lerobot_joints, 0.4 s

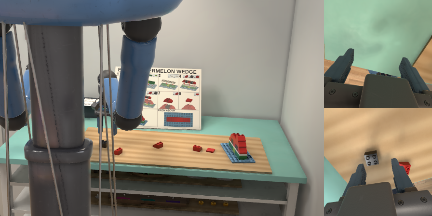R joints -17 16 90 0 -107 35, 510 -87 80, -1 -1 -100, -32 -95 1, 53. L joints -3 14 99 0 -113 3, 508 194 112, 0 0 -100, 0 -100 0, 94. Torso joints 725. Base. Camera -1262 -209 767, 95 -5 -31, -5 -100 4
{"right_j1.pos": -16.6, "right_j2.pos": 16.0, "right_j3.pos": 90.1, "right_j4.pos": -0.1, "right_j5.pos": -106.8, "right_j6.pos": 35.4, "right_grip.pos": 57, "left_j1.pos": -2.9, "left_j2.pos": 13.7, "left_j3.pos": 99.4, "left_j4.pos": -0.1, "left_j5.pos": -113.1, "left_j6.pos": 2.9, "left_grip.pos": 100, "t1.pos": 724.9, "forward.pos": 0.0, "left.pos": 0.0, "turn_left.pos": 0.0}

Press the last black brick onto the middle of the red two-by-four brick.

{"right_j1.pos": -18.4, "right_j2.pos": 16.9, "right_j3.pos": 86.4, "right_j4.pos": 0.1, "right_j5.pos": -103.6, "right_j6.pos": 38.0, "right_grip.pos": 57, "left_j1.pos": -2.9, "left_j2.pos": 13.7, "left_j3.pos": 99.4, "left_j4.pos": 0.0, "left_j5.pos": -113.1, "left_j6.pos": 2.9, "left_grip.pos": 100, "t1.pos": 724.9, "forward.pos": 0.0, "left.pos": 0.1, "turn_left.pos": 0.0}
